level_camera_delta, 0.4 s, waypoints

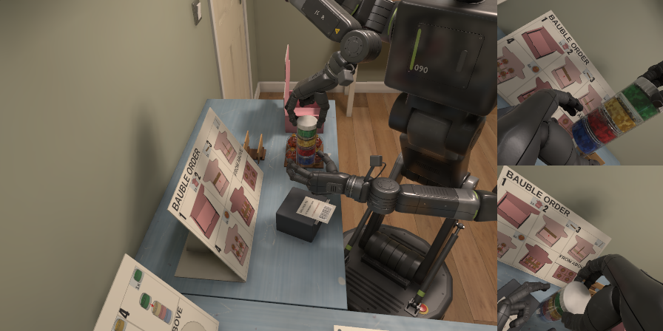R 110 520 779, -2 100 -1, -95 -2 30, 43, tips 19 16 124, 24 75 125, 5 74 125, -10 43 56, -22 42 51. L 110 640 769, -40 0 92, 92 0 40, 78, tips 14 0 124, 24 -93 126, 6 -93 125, -10 -39 64, -21 -40 57. Base. Camera 829, -5 64 76, 100 7 0

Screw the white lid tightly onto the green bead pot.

R500499500500500500485t498532491i499483496m500485495r500499500l500500500 L513500470500500500501t500500500i500500499m500500500r500499502l500500502 B500500500
